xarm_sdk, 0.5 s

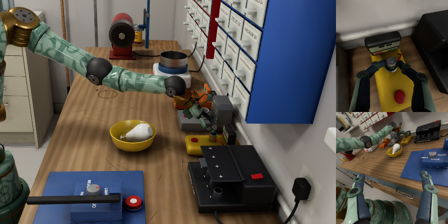R 338 -120 200, 16 95 -28, 91 -25 -32, 83, tips 0 -50 96, 0 49 97. L 600 431 78, 67 31 -67, 42 -91 0, 15, tips 0 13 96, 0 -13 97. Camera 1044 -373 585, -54 71 -45, 77 63 6
right.set_servo_cartesian([337.8, -120.2, 199.8, -131.5, -64.8, 29.1])
right.set_gripper_position(850)
right.move_thumb(0.0, -49.5, 96.4)
right.move_index(0.0, 49.0, 96.9)
left.set_servo_cartesian([600.1, 430.7, 78.5, -179.8, -48.0, 24.7])
left.set_gripper_position(155)
left.move_thumb(0.0, 12.9, 96.4)
left.move_index(0.0, -13.2, 96.8)

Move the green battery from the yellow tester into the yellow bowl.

right.set_servo_cartesian([337.8, -120.2, 199.7, -131.6, -64.9, 29.1])
left.set_servo_cartesian([599.8, 431.0, 80.2, -179.8, -48.0, 24.8])
left.set_gripper_position(0)
left.move_thumb(0.0, 3.6, 92.7)
left.move_index(0.0, 0.0, 91.9)
